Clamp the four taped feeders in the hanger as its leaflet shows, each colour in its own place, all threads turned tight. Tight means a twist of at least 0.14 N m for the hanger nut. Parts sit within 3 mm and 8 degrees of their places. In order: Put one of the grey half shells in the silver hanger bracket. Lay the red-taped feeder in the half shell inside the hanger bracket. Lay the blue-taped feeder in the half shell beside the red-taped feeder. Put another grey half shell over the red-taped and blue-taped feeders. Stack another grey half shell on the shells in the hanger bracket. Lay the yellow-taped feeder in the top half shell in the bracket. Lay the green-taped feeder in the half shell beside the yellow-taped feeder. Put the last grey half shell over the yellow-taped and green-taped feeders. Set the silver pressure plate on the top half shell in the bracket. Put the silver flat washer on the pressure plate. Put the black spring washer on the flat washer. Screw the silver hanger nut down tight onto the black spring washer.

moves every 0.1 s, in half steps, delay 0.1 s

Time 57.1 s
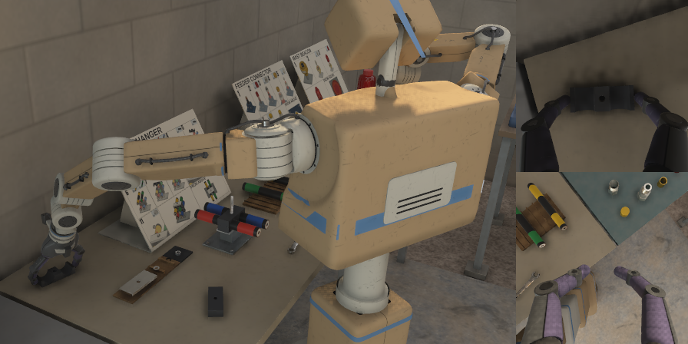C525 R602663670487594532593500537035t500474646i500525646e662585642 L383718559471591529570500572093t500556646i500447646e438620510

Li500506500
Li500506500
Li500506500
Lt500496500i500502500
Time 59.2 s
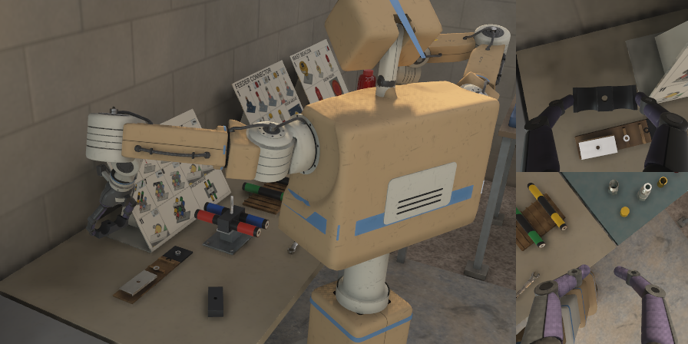C525 R602663670487594532593500537035t500474646i500525646e662585642 L417691575468591526563500577086t500556646i500453646e438604508

L599470547500492500500
L601472548501490498500e523472598
L603474549499490497500e537458610
L602476546498490499500e549452612
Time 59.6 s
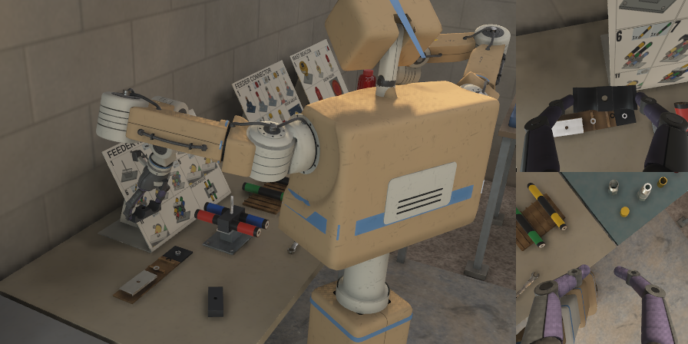C525 R602663670487594532593500537035t500474646i500525646e662585642 L438685586467591525559500581086t500556646i500453646e441599525

L600478545500492500500e563452607
L600480545500492500500e573452601
L598482546500492500500e583456595
L601484548501492498500e590470589
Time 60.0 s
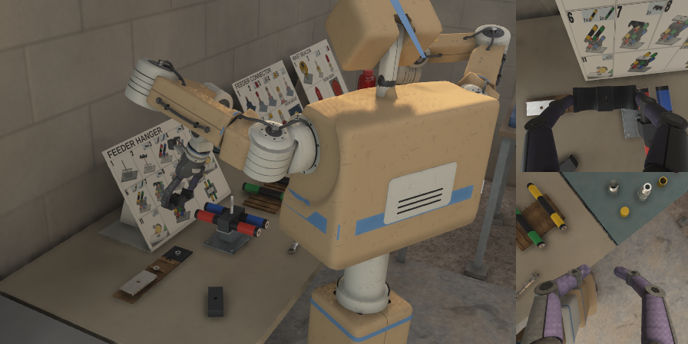C525 R602663670487594532593500537035t500474646i500525646e662585642 L459681596465591522554500584086t500556646i500453646e453589547

L602490546501492498500e595476578
L600494545501494498500e597488570
L595498543500494500500e593498560
L579506535e583504548
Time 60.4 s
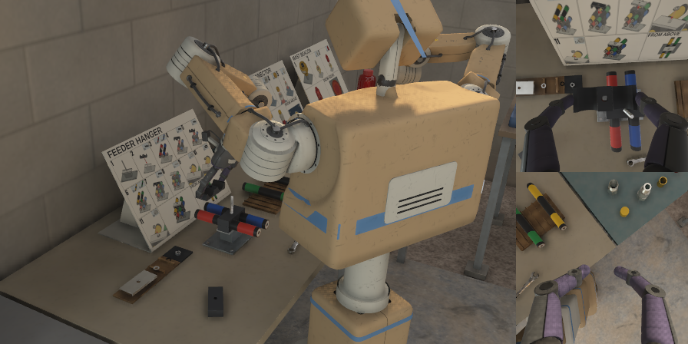C525 R602663670487594532593500537035t500474646i500525646e662585642 L479679606464591520549500587086t500556646i500453646e473583564

L554516522e562508533
L528516512501500498500e531510518
L510510503
hold
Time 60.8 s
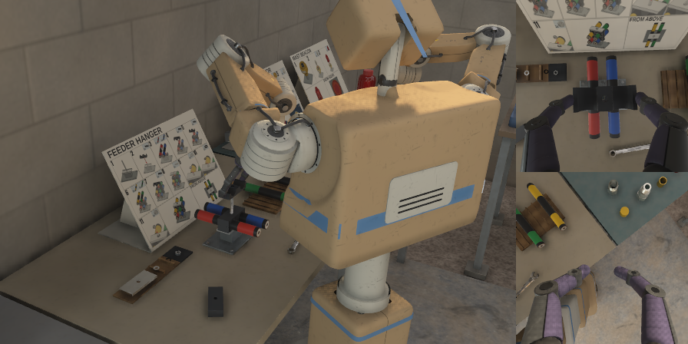C525 R602663670487594532593500537035t500474646i500525646e661585642 L492681612463591519547500588086t500556646i500453646e486584571

hold
hold
hold
hold
